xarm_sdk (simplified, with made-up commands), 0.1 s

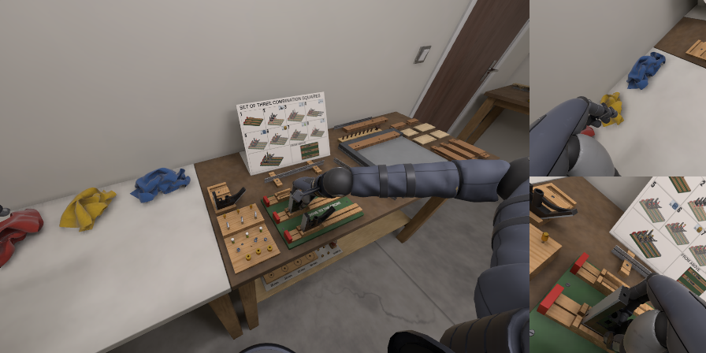R 520 -238 46, 2 2 -100, 98 18 3, 13, tips 14 31 125, 23 59 126, 6 60 125, -10 43 56, -22 42 51. L 372 371 306, 0 0 -100, -100 0 0, 96, tips 15 12 123, 21 -106 124, 4 -106 125, -13 -107 122, -28 -104 102. Base. Camera 132 -20 567, 71 -18 -68, -24 -97 0
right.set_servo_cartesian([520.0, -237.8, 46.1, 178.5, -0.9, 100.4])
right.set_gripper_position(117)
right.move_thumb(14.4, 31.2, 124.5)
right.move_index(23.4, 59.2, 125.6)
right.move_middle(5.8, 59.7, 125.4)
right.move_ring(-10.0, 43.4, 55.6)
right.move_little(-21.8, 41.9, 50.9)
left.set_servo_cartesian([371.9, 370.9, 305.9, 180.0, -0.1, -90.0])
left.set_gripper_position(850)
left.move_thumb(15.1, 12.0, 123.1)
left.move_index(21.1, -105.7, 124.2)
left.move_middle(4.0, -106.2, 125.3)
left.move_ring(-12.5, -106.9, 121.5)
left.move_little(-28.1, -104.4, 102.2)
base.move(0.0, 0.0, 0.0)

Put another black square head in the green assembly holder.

right.set_servo_cartesian([519.6, -237.6, 41.6, 178.5, -0.9, 100.4])
right.set_gripper_position(0)
right.move_thumb(16.8, 45.8, 119.5)
right.move_index(22.7, 51.6, 123.4)
right.move_middle(5.5, 52.8, 122.4)
right.move_ring(-10.1, 43.7, 55.4)
right.move_little(-21.2, 41.1, 51.5)
left.set_servo_cartesian([371.4, 370.9, 306.0, 180.0, -0.1, -90.0])
